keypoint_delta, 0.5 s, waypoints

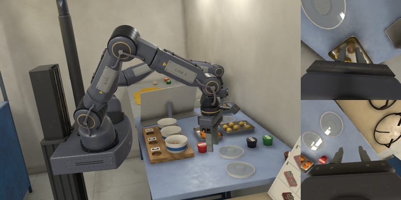R 170 481 954, 1 100 0, -50 1 -87, 49. L 336 588 1634, 0 100 0, -84 0 54, 29. Base. Camera 1472, -3 29 96, 99 11 0

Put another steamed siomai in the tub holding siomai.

R500500500 L468453417503501494500501508 B500500500
